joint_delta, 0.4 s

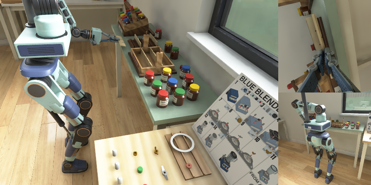R joints -100 74 -23 124 76 -55 112, 385 315 838, 96 9 -25, -25 -1 -97, 4. Torso joints 382. Base. Camera 263 -1040 1395, 18 78 -60, 98 -19 4

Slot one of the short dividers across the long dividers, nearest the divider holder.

R548333471578369639466496 B500500500
